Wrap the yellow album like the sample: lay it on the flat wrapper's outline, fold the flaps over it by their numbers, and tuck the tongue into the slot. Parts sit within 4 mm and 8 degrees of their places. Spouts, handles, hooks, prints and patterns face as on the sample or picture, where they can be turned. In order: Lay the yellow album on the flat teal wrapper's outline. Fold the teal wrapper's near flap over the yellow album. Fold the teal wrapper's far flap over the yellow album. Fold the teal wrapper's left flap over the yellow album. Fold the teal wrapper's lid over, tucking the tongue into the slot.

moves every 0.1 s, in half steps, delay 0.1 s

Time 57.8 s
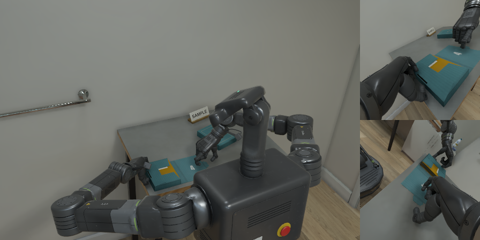C533 R534765571496600498415496448033t515513610i515580611m506543574r490540566l479539559e621702552 L474762548542588523501525403028t516482607i516423608m506456575r490460566l479461559e425709443

R488518495t501504498i501497498
R487506494500498500500r500500499 Li498495503
R488504495t501508499i501493498m500500497r500500497l500501498
R493504496t500501500i500499500m500500501r500501500l500500501 Li499496504
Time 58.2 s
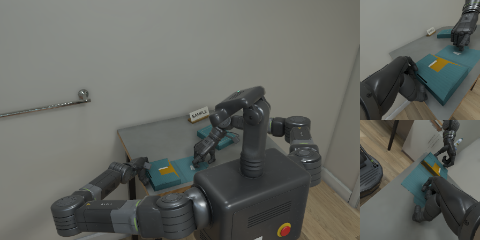C533 R532767570496600498415496447026t516518607i517575607m506543573r490540565l479539559e618704552 L474762548542588523501525403028t516482607i516422607m506456575r490460566l479461559e425709443

R496502499i500501500m500500501r500500501l500500501
R496502496 Li499497504
Li499497503
Li499497503
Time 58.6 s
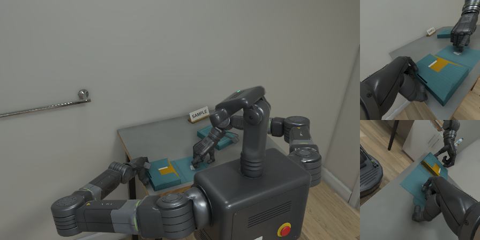C533 R531767570496600498415496447027t517517607i517576607m506543574r490540566l479539560e618704552 L474762548542588523501525403028t516482607i516422608m506456575r490460566l479461559e425709443

Li499497503
R497502497500500497500 Li499498503
R497498497503500494500
R496494499507500490500t499502499
R493490496509500484500 Li499498503
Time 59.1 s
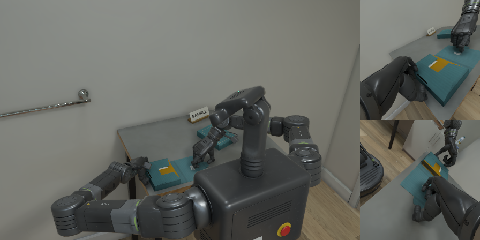C533 R531767570499600500415499448027t516517607i517576607m506543574r490540566l479539560e618704553 L474762548542588523501525403028t516482607i516423608m506456575r490460566l479461559e425709443

R487486494509500484500 Li499498503
R481486491 L501516496
R478490488499498501500 Li499499503
R474496487495498509500e490502502
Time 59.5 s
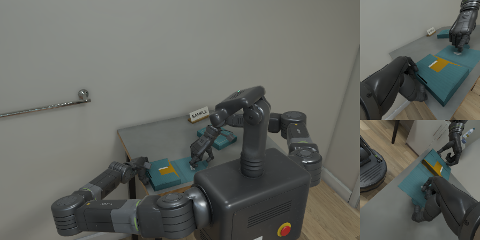C533 R529765569507600504415508448027t517518606i517576607m506543574r490540566l479539560e614700554 L474762548542588523501525403027t516482607i516423608m506456575r490460566l479461559e425709443

R478504488491500513500
R481506491491500516500 Li499499502
R487506494491500516500
R491504498495500512500 Li499499502
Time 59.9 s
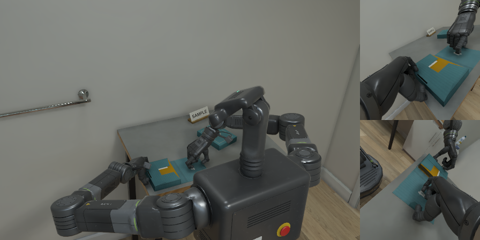C533 R525766567497600498415496447026t516519606i517576607m506543574r490540566l479539560e614703553 L474762548542588523501525403027t516482607i516423608m506456575r490460566l479461559e425709443

R496504499496500507500
R499502499 Li499500502
Rt500499500
hold
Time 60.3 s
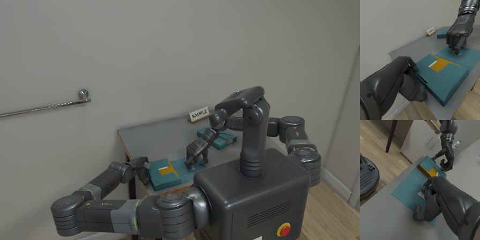C533 R524767567494600496415493447025t516519606i517576607m506543574r490540566l479539560e614705553 L474762548542588523501525403027t516482607i516423608m506456575r490460566l479461559e425709443

Rt500499501
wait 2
R501498499 Li499501502
Rt501499500
hold
R501498499
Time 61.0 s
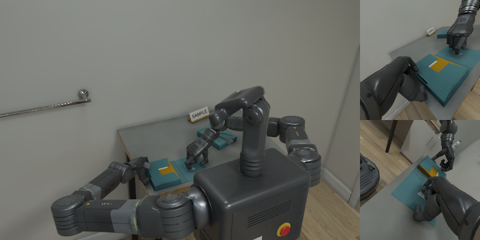C533 R524766567494600497415493447027t516518606i517576607m506543574r490540566l479539560e614705553 L474762549542588523501525403027t516482607i516423607m506456575r490460566l479461559e425709443

hold
hold
hold
R503490500 Li500501503
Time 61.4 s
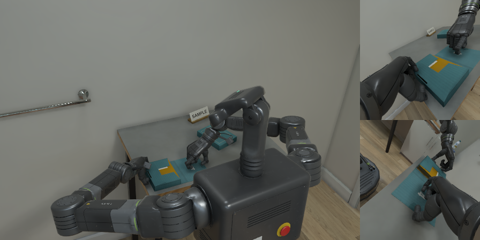C533 R524766567494600497415493447027t517518606i517576607m506543574r490540566l479539560e614705553 L474762549542588523501525403027t516482607i516423607m506456575r490460566l479461559e425709443

R509484502499500501500
R526486510496500504500
R542496516495500509500 Li499501502
R530510511
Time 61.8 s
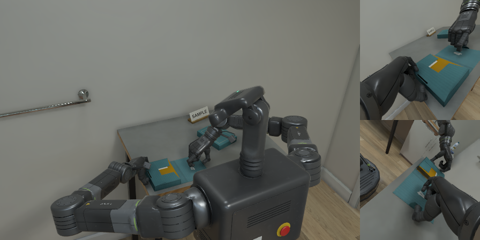C533 R527764568492600495415490448027t517518606i517576607m506543574r490540566l479539560e616704553 L474762549542588523501525403027t516482607i517424608m506456575r490460566l479461559e425709443

R507520501
R487516494
R484506494
R487502494
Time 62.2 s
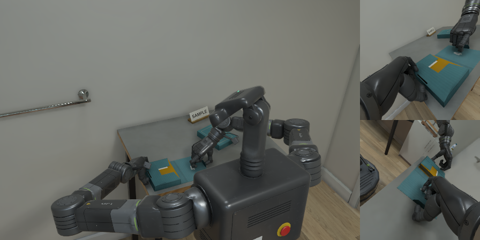C533 R528767569490599494416488448027t517517606i517576607m506543574r490540566l479539560e618707552 L474762549542588523501525403027t516482607i516424608m506456575r490460566l479461559e425709443

R491502495t499500500
Rt499501500
R496502496
hold
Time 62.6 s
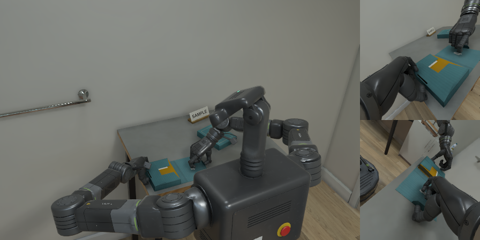C533 R527767568490599494415488448028t517517607i517576607m506543574r490540566l479539560e617707552 L474762549542588523501525403027t516482607i516424608m506456575r490460566l479461559e425709443

hold
R497496497
R497488497t499502499e500490503
R496472496e502482504
R494460497t499503499
R491456495
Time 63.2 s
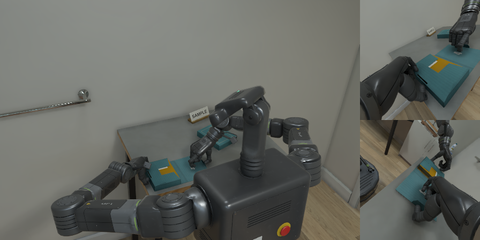C533 R527764568490599494416488448028t517517607i517576607m506543574r490540566l479539560e618704552 L474762549542588523501525403027t516482607i516424607m506456575r490460566l479461559e425709443

R487456494t498503499
R484456491
R480458490
R475460488
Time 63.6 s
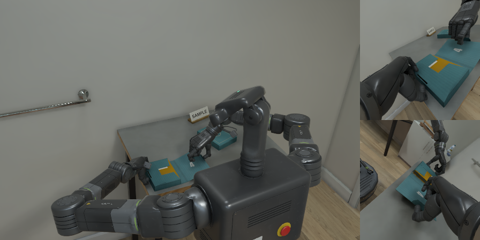C533 R525756567490599494416488448027t516518607i517576607m506543574r490540566l479539560e617701553 L474762549542588523501525403027t516482607i516424607m506456575r490460566l479461559e425709443

R475462488
R475468488
R480476490e487484505
R485486492
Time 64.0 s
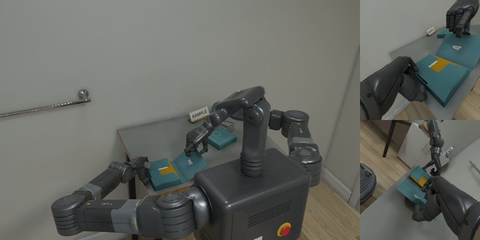C533 R521748566490599494415488448026t516518606i517576607m506543574r490540566l479539560e615698554 L474762549542588523501525403027t516482607i516424608m506456575r490460566l479461559e425709443

R491494495 Li500502502
hold
Li500502501
Rt499500500
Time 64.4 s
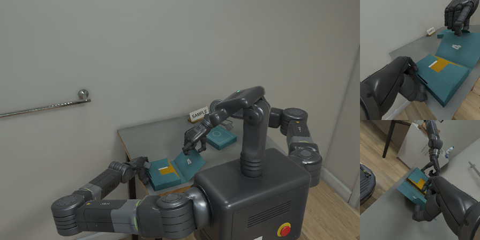C533 R520747565490599494416488448026t516519606i517576607m506543574r490540566l479539560e615697554 L474762549542588523501525403027t516482607i516424607m506456575r490460566l479461559e425709443

hold
hold
R501498501497504497500t498500500
R506494505496512496500
R516494512491524495500 Li499502502
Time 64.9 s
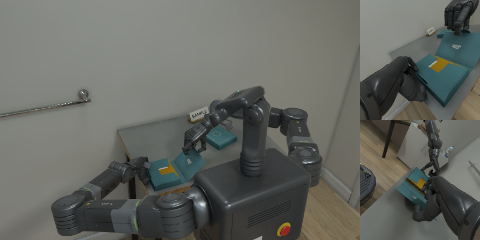C533 R520747565491599493414489450026t515518606i517576607m506543574r490540566l479539560e614697554 L474762549542588523501525403027t516482607i516424607m506456575r490460566l479461559e425709443

R525494517487536494500
R529502518483550492500t501500500
R531508520480560492500
R529516518477566493500t502499500e546488488
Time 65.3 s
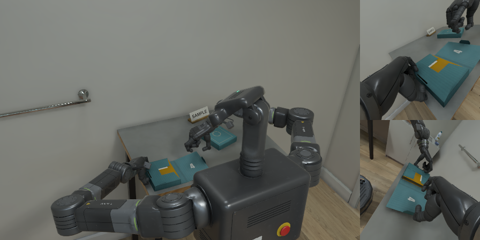C533 R526747569493598484402490482026t515518606i517576607m506543574r490540566l479539560e623696553 L474762549542588523501525403027t516482607i516424607m506456575r490460566l479461559e425709443

R528520520477568493500e543484488
R524524519478568494500e538484488
R519526518477568495500 Li499502503
R515526513479566500500
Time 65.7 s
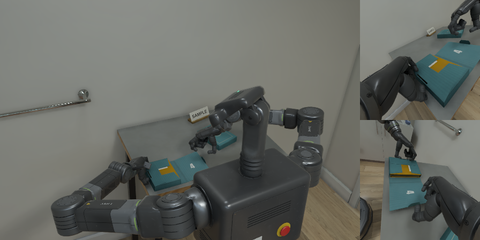C533 R530752572488596475403494525027t516518606i517576607m506543574r490540566l479539560e629693551 L474762549542588523501525403027t516482607i516424607m506456575r490460566l479461559e425709443

R513528509479566502500
R515530508480566507500
R514532505482564511500
R511536502484562512500e529532483
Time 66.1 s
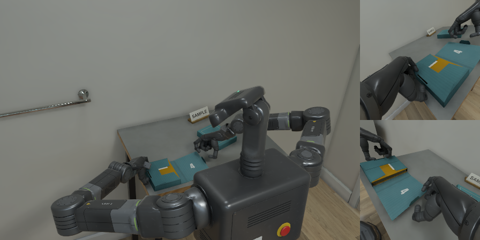C533 R532758575473591470424499565027t516518606i517576607m506543574r490540566l479539560e634692549 L474762549542588523501525403027t516482607i516424608m506456575r490460566l479461559e425709443

R508540500485560513500e526566478
R497534497491548513500e519578476 Li499501502
R480526492495532509500e498562487
R468502487500514506500
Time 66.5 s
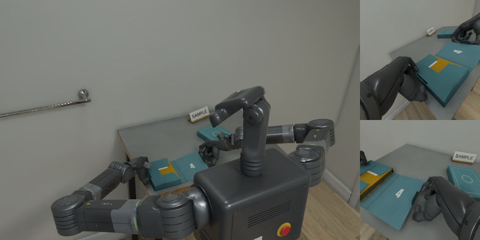C533 R532765574454585476455500589027t516518606i517576607m506543574r490540566l479539560e639705544 L474762549542588523501525403027t516482607i516424608m506456575r490460566l479461559e425709443

R468472487506504505500 Li499501501
R461456483509500505500
R442458474
R428484467
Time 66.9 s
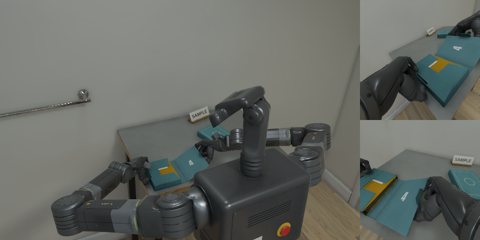C533 R523759571451585480456496590027t516518606i516576607m506543574r490540566l479539560e635707546 L474762549542588523501525403027t516482607i516424607m506456575r490460566l479461559e425709443

R423512468497500497500
R436536472493500496500e434526516
R449542478493498496500
R467528486500496500500
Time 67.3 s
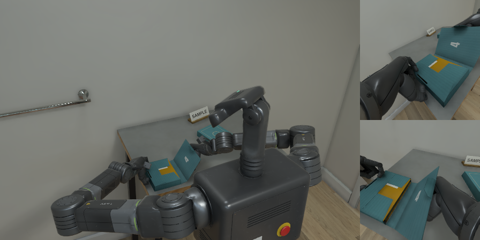C533 R511763565452585477456499590027t516518606i517576607m506543574r490540566l479539560e624712549 L474762549542588523501525403027t516482607i516424607m506456575r490460566l479461559e425709443

R480508490512494505500
R484488491527488509500
R482478487541480508500
R477476484547476502500
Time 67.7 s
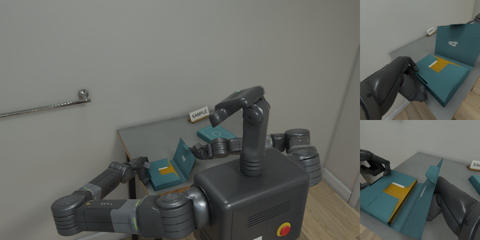C533 R506764564451585484451487586027t516518606i516576607m506543574r490540566l479539560e620716548 L474762549542588523501525403027t516482607i516424607m506456575r490460566l479461559e425709443

R475482483547478496500
R474488484539488493500 Li499502502
R475492483531498490500e463508505
R480494487519506491500
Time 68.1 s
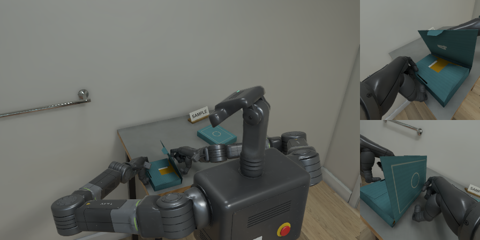C533 R501761561454589504440465572027t516518606i516576607m506543574r490540566l479539560e618718548 L474762549542588523501525403027t516482607i516424607m506456575r490460566l479461559e425709443

R487496494512510492500
R494498497506508497500i500499501
R499498499
hold
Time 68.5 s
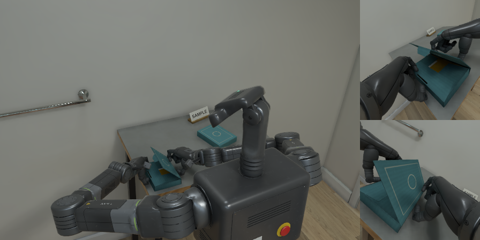C533 R499761560458590514443462572026t516518606i516575608m506543574r490540566l479539560e612720548 L474762549542588523501525403027t516482607i516424607m506456575r490460566l479461559e425709443

hold
R500500497503496500500 L503514494496504499500
R500500497504492501500i500501500 L501512496494508497500
R498498496506486503500 L498510496494510495500
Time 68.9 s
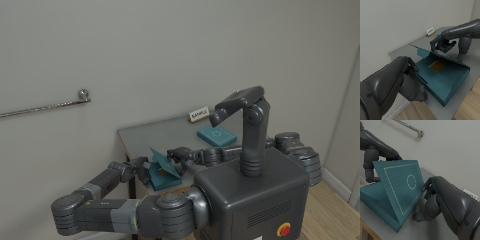C533 R499761560457589514441461571026t516518606i516575608m506543574r490540566l479539560e612720548 L474762549543587522499525403027t516482607i516424607m506456575r490460566l479461559e425709443

R498498496507482504500i500501500 L497508497495510493500e500498508
R497496494509478502500 L497506497497508494500i499502502e500502503
R497498494507476501500 L496506496500502497500
R496496496506476500500 L491506495501490499500i499500502
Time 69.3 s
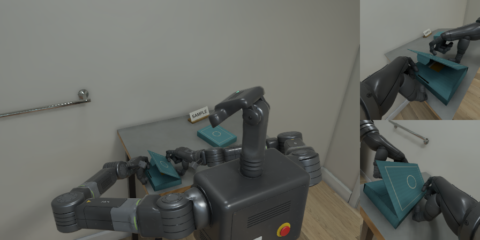C533 R498760559454588513434456561027t516518606i516576608m506543574r490540566l479539560e614719548 L473762549548586519494525403026t516482607i516425608m506456575r490460566l479461559e425708445

R497498494503476497500 L490506493504480498500
R497500494503476494500 L491506492503478500500
R497500494501476493500 L495504493503480500500i499497501
R497502494497478492500i500499499 L496502496501484499500
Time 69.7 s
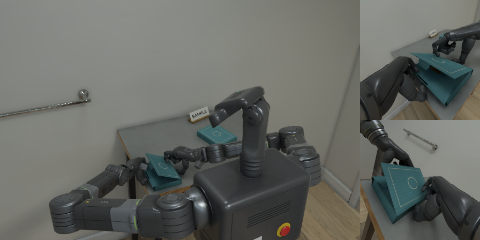C533 R497760558455589507423457547027t516518606i516576608m506543574r490540566l479539560e615714550 L472762548545585527505528404026t516482607i516427609m506456575r490460566l479461559e424706442

R497500494495480490500e481442518 L497502497501486499500i499497500
R496500496495484490500 L497502497501486501500i499497500
R497500497495490493500i499500500 L497502497503484503500
R500500497t500501500i499500501 L496500496504476501500t501500500
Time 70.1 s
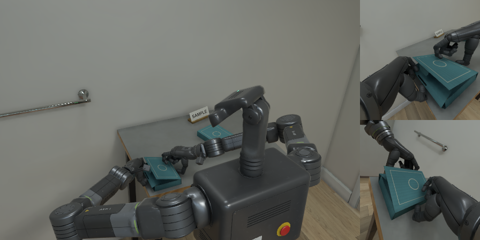C533 R497761558460592499415463538027t516517606i516575607m506543574r490540566l479539560e612704553 L471762548542585533515529406027t515482607i516424608m506456575r490460566l479461559e425713438

L493500496503468500500
L491500498497466497500
L491500498490468496500
L493500499488476495500t500498500m500500499
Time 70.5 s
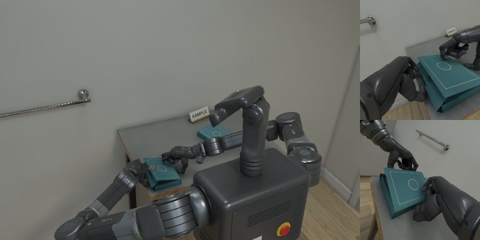C533 R497761557460592498415464538026t516518607i516576608m506543574r490540566l479539560e611702554 L469763548535584540534529410028t516482607i516423609m506456575r490460566l479461559e429724434

Rt501500500 L497500497490486496500t500495499i500503499m500500497r500500498l500499498
L499498499494494497500t500493498i501505498r500500497l501500497
Ri499500500 Lt500495499i501506498m500500497r500500497l501500497
Lt500504501i500499500m500501502r500500501l500500502
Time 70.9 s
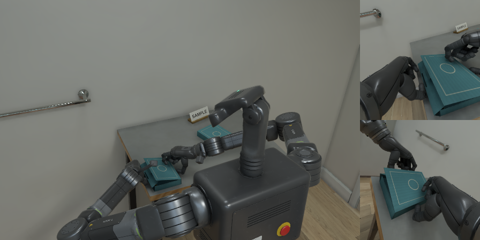C533 R497761557460592498415464538026t516518607i516576608m506543574r490540566l479539560e611702554 L468763548534586538542522412019t516476605i517427607m506456572r490460564l479461557e430726435

Lt500506501l500500502
Lm500500503
Lr500500501l500500501
Ri499501500
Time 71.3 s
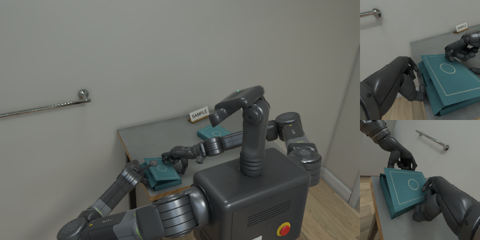C533 R497761557460592498415464538026t516518607i516576607m506543574r490540566l479539560e611702554 L468763548534586538542522412026t516482606i516425608m506456574r490460566l479461559e430726435

L501498499
Rt501500500
Rt502500500
hold
Ri499500501
hold
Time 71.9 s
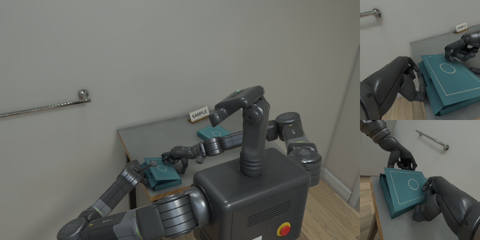C533 R497761557460592498415464538027t516518606i516576607m506543574r490540566l479539560e611702554 L468763548534586538542522412027t516482606i516425608m506456575r490460566l479461560e430726435

L503498500
L506498500
L507498501
L507498501e498496509
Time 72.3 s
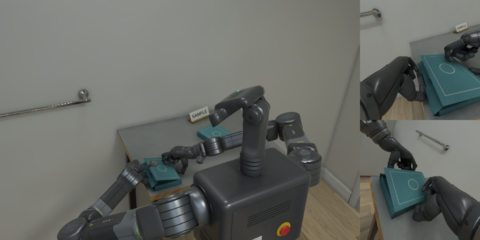C533 R497761557460592498415464538027t516518607i516576608m506543574r490540566l479539560e611702554 L469763548534586538542522412027t516482606i516425608m506456575r490460566l479461560e430726435

L507498501e498496509
R501500499501500499500 Le499498504
hold
hold
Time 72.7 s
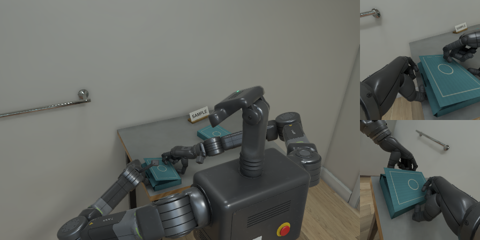C533 R497761557461592498414464537027t517518607i516576608m506543574r490540566l479539560e611702554 L470763548534586538542522412027t516482606i516425608m506456575r490460566l479461560e430726436

L503498500
R500502497 L504498501
Ri500500499 L504498501t500500501
R500502500t501499500
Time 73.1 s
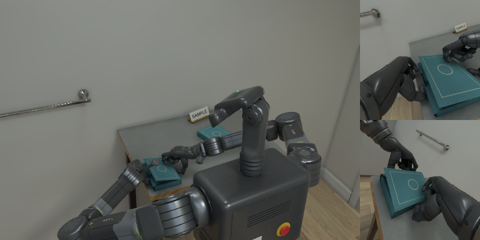C533 R497761557461592498414464537027t517518606i516576608m506543574r490540566l479539560e611702554 L470763549534586538542522412027t516482606i516425608m506456575r490460566l479461560e430726437

R500502500
L501498499
Lt501500500
hold
